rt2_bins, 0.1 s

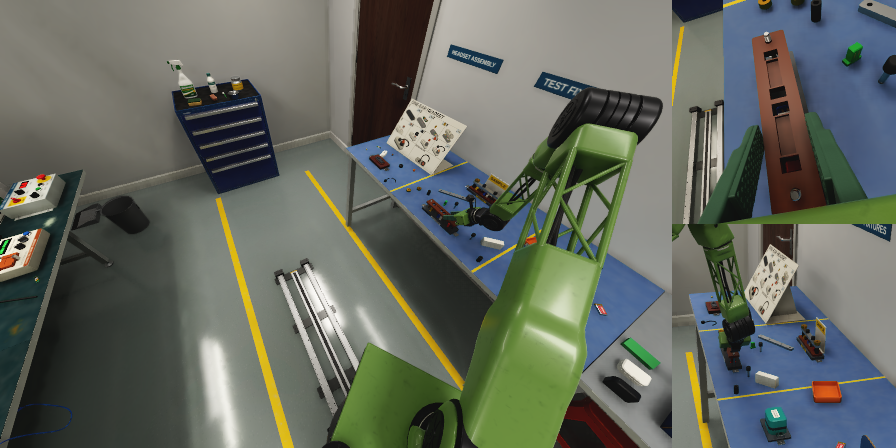R 939 83 59, 42 60 -68, 82 -58 0, 40. Base. Camera 9 230 892, 58 29 -76, 45 -89 0

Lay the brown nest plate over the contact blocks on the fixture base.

0 128 128 126 128 128 128 178 128 128 128
